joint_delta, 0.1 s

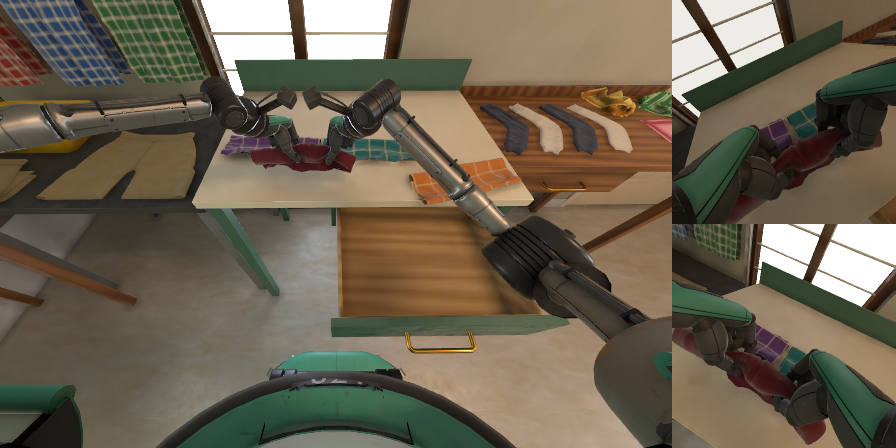R joints 56 16 -46 89 34 -74 47, 596 19 925, -3 30 -95, 99 10 0, 0, tips 16 38 123, 17 57 125, 6 45 63, -10 43 56, -22 42 51. L joints 99 45 -104 94 71 -41 59, 601 102 924, -4 -31 -95, -99 11 0, 0, tips 16 -41 123, 17 -56 124, 7 -45 62, -10 -43 56, -22 -42 51. Torso joints 252. Base. Head 0 48. Camera 128 1 1294, 58 0 -82, 0 -100 0

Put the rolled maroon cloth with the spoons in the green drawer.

R500499500499500500499500t500514495i502484494m500500500r500500500l501499500 L500501500500501501498500t501487495i501512496m500500500r500500500l501501500 B499448500
